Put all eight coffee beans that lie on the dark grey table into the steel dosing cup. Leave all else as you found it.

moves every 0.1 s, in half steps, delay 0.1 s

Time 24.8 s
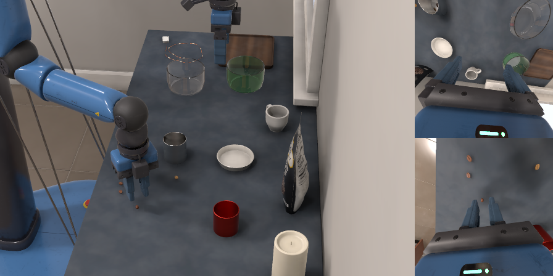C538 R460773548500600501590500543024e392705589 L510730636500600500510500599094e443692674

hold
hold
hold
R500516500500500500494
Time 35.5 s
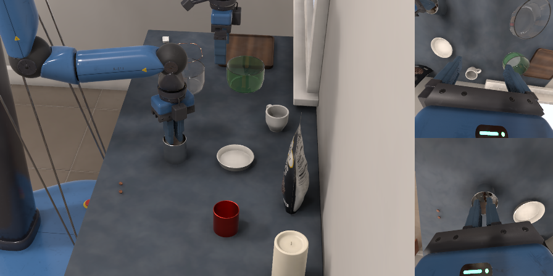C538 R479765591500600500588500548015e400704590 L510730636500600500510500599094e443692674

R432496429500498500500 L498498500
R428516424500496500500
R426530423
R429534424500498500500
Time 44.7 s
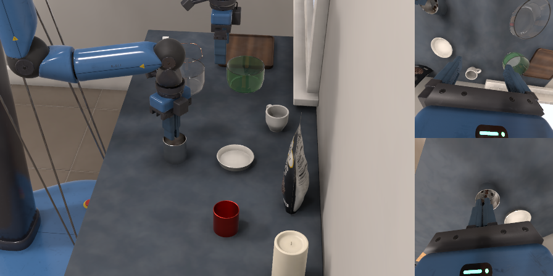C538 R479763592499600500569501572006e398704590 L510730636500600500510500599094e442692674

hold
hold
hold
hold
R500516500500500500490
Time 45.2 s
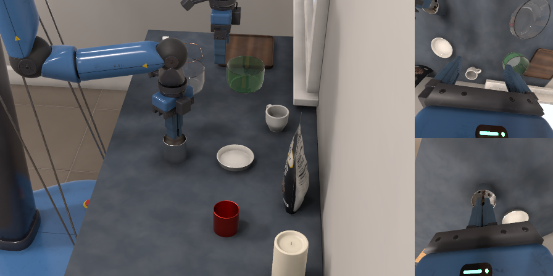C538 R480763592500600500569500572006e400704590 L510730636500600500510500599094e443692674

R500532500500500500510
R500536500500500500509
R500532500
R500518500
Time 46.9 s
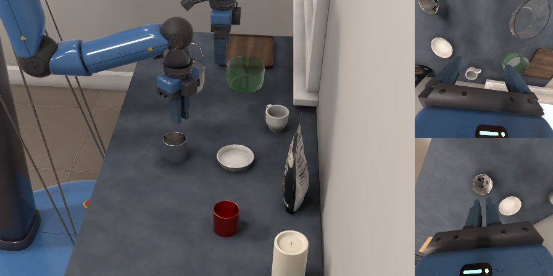C538 R484745588500600500569499572015e406703589 L510730636500600500510500599094e443692674

R506478493500500502540
R500492498500500502540
R498500501500500500539
hold
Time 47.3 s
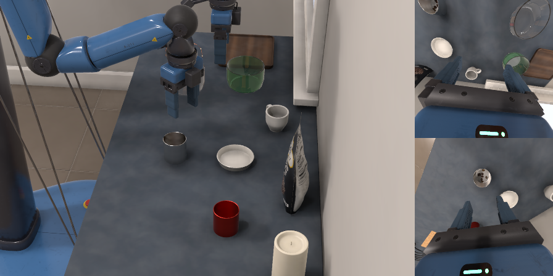C538 R486739586500600500569500572056e409703589 L510730636500600500510500599094e443692674

R500500500
hold
hold
hold
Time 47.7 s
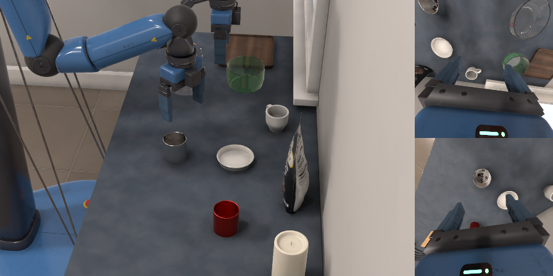C538 R486739587500600500569500572094e409703589 L510730636500600500510500599094e443692674

hold
hold
hold
hold
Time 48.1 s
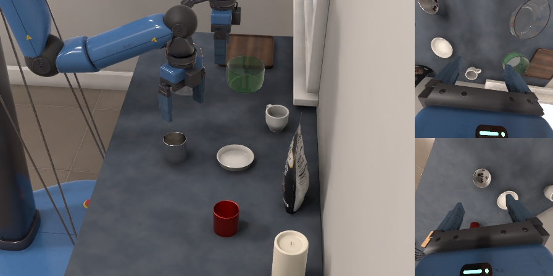C538 R486739586500600500569500572094e409703589 L510730636500600500510500599094e443692674

hold
hold
hold
hold
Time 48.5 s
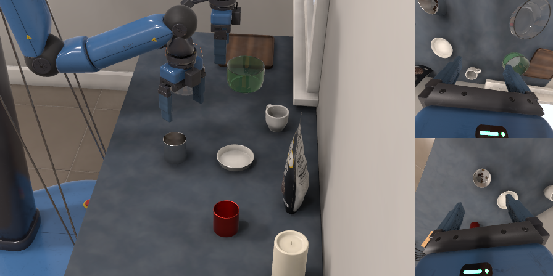C538 R486739586500600500569500572094e409703589 L510730636500600500510500599094e443692674

done
